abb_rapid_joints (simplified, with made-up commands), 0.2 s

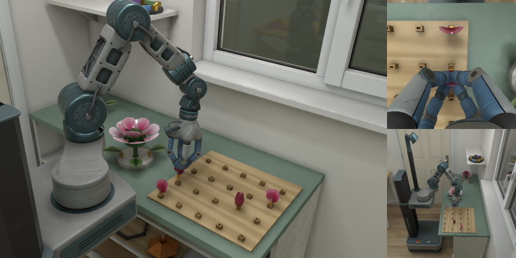R joints -46 72 24 120 7 45 -75, 424 -34 87, -19 0 -98, 69 71 -14, 3, tips 0 -9 158, 10 0 158, 0 14 157, -14 0 157. Torso joints 579. Base. Camera -416 -664 771, 73 51 -47, 59 -81 4
MoveAbsJ [-46.5,72.1,24.2,120.1,7.1,45.3,-75.1], v10, fine, tool0;
g_MoveTo 3.2;
Set_thumb [0.0,-8.7,157.5];
Set_index [9.7,0.0,157.6];
Set_middle [0.0,13.5,156.7];
Set_ring [-13.7,0.0,157.1];
Set_torso [578.5];
Set_base [0.0,0.0,0.0];

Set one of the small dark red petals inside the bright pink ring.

MoveAbsJ [-46.3,72.0,23.2,120.1,7.2,46.3,-75.4], v30, fine, tool0;
g_MoveTo 0.0;
Set_thumb [0.0,12.9,143.2];
Set_index [-21.3,0.0,134.4];
Set_middle [0.0,-16.4,136.2];
Set_ring [17.0,0.0,135.9];
Set_base [0.2,0.0,0.0];
